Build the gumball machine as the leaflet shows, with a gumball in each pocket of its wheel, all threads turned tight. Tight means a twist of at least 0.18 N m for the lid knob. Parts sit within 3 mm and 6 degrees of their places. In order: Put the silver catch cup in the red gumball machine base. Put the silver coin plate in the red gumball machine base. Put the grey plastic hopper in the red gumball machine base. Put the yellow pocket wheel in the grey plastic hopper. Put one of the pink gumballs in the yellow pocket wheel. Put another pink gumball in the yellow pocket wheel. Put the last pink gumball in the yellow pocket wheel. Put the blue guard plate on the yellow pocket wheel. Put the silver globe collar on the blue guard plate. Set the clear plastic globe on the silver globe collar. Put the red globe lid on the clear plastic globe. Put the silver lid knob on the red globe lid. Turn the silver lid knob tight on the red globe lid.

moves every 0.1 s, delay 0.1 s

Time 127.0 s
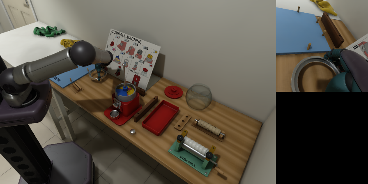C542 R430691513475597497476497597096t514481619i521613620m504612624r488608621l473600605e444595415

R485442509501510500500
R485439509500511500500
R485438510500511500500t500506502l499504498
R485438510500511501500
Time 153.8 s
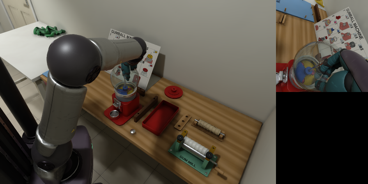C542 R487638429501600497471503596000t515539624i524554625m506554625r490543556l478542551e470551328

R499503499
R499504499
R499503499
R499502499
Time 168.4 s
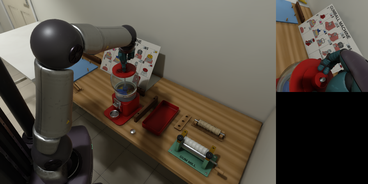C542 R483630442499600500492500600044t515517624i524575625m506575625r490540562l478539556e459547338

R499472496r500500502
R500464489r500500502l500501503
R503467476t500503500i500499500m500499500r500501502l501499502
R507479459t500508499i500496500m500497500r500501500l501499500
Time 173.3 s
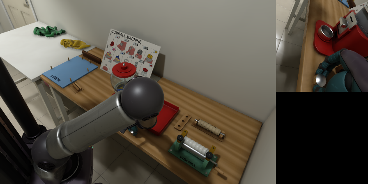C542 R493702398500600500452500588021t515528624i524564625m506565625r490540563l479539557e503576328

R500486499i499494498m500495498l500500498
R500486499r500500497l500500498
Rl500500498
R499495499t501511497r500501497l500501498
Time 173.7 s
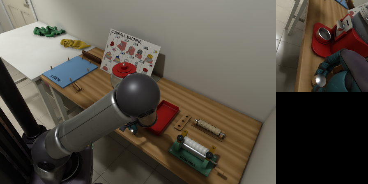C542 R493697398500600500452500588021t515528624i523563625m507565625r491540560l479539554e499572328

Rt501512497l500501498
Ri500494499
Rr499501499l500501499
R500497499t501512497i499493498m499495498r499501499l500501499
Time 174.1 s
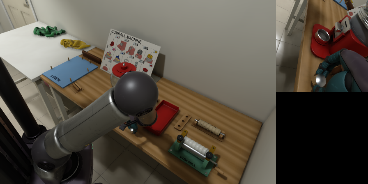C542 R493697398500600500452500588021t515529624i524564625m507565625r491541557l479541552e499572328

R499487501500499500500
R498474503500496500500
R497458506500491500500r500501499e468470509
R496447508500485500500t502513496e462467510
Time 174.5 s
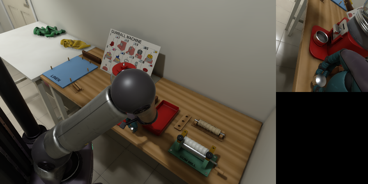C542 R493693399500600500450500587021t515529624i524563625m506565625r490542556l478541551e496569328

R496439509500481500500t502514496i499493498m500494498
R495436509500479500500
R495435509499479500500
R494435510499479500500
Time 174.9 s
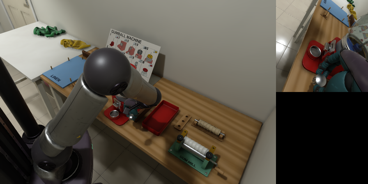C542 R492673402500600501434500575020t515529624i524563625m506565625r490543556l478542551e483558331

R494436512499479500500
R494437514500478500500
R493438518500478501500
R491440523500478501500
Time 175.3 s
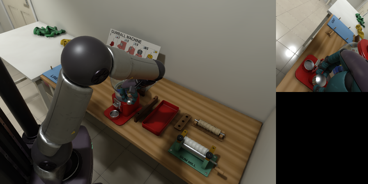C542 R490650406501600500417500555020t515529624i524563625m506565625r490543556l478542551e474553332

R489444529499478500500
R488449534499477500500
R488456540500477500500
R489464545500478500500
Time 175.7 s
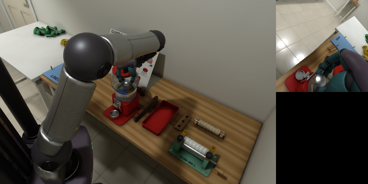C542 R487628418500600499404501527020t515529624i524563625m506565625r490543556l478542551e477555340

R490475549500480500500
R492485549500483500500
R494494542500489500500
R496500532
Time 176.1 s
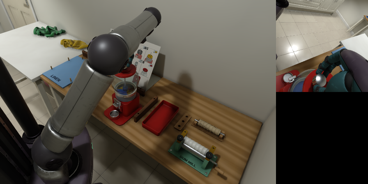C542 R484620433500600499400500506020t515529624i524563625m506565625r490543556l478542551e483562352

R498501518
hold
hold
hold
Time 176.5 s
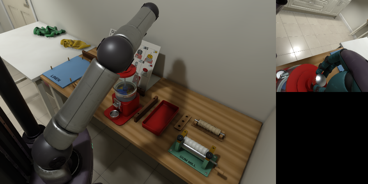C542 R483620442500600499400500501020t515529624i524563625m506565625r490543556l478542551e485567361

R499502499
R500505499
R500506498499500500500
R500505498
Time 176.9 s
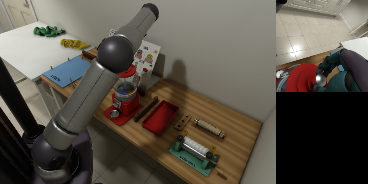C542 R483622442500600499400500501020t515529624i524563625m506565625r490543556l478542551e485567361

R499504498
R499503499
R499504499
R499504499
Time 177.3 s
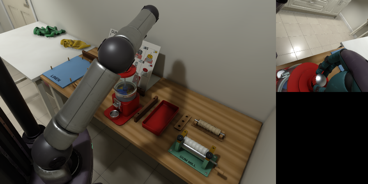C542 R483623442500600498400500501020t515529624i524563625m506565625r490543556l478542551e485568362

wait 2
Ri499491497m500494498
R500499498
hold
R500499498500502500500
R500499498500511500500
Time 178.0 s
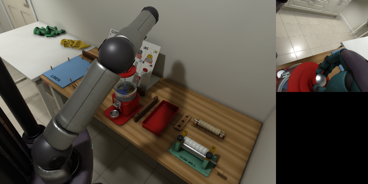C542 R483624442500600498400500501020t515529624i524563625m506565625r490543556l478542551e486568362

R499499498500523499500
R499499498500540499500
R499499499501553499500e469465461
R499499499501561500500
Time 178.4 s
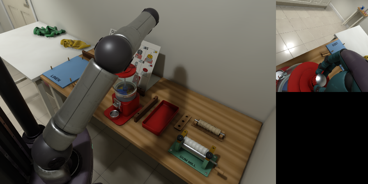C542 R483624442500600498405501532020t514529624i524563625m506565625r490543556l478542551e481560352

R498499499501564500500
R498499499500565500500
R499499499500564500500
R499499499501560500500
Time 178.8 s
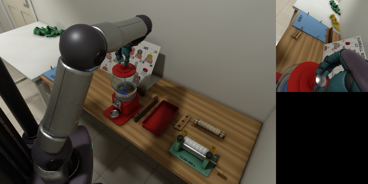C542 R483624442499600498455501589020t514529624i524563625m506565625r490543556l478542551e462549341

R499499499501555499500t504513497i498492498
R499499499501550499500
R499499499500546499500
R498499500500544500500e474496502
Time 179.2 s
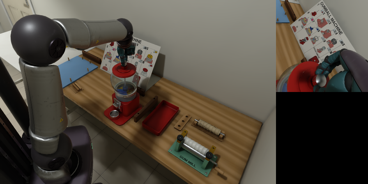C542 R483624442498600499512501599020t515529624i524563625m506565625r490543556l478542551e449545338

R498500500500543500500
R498499500500544499500e483500511
R499499500500546499500
R499499500500550499500
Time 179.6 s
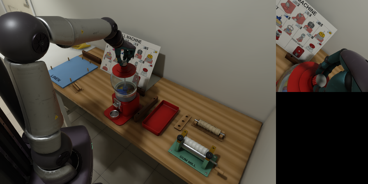C542 R483624442497600500561502579020t515529624i524563625m506565625r490543556l478542551e441544339

R500499500500556499500
R500499501499561499500
R500499501499564499500
R500499500499565499500
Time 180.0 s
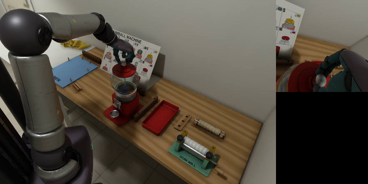C542 R483624442498600502596502526020t514529624i524563625m506565625r490543556l478542551e440546348

R500499500499565499500t505514496m500495498
R500500500498558499500
R500499500498547500500
R500499500499532500500
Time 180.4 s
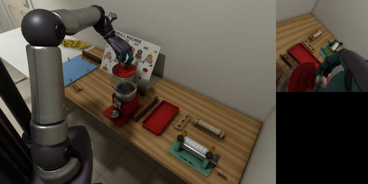C542 R483624442500600502584501446020t514529624i524562625m506565625r490543556l478542551e441554371

hold
hold
hold
hold
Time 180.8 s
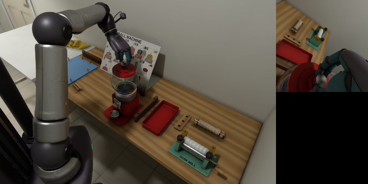C542 R483624442501600502571501430020t514529624i524563625m506565625r490543556l478542551e442556374

R499499499499501501500t503506499i499496499m500497499
Rt500499500i500501500m500501500
R499500499498501501500t500497500i500502500m500502500
R499500498498499501500t500496500i500504500m500504500
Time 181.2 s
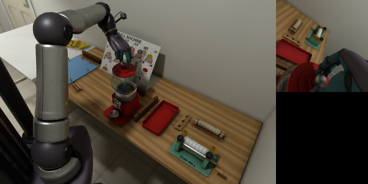C542 R483624442500600501570501429023t514528624i524564626m506566625r490543556l478542551e442557374

R499500498499490500500t501494500i500508500m500506500r500499502l500499501
R499499498500478500500t501496500m500506500r500499504l500499503
R499499498500462500500i500504500m500502500r500497505l501497504
R499499498500449500500r500499506l501499505
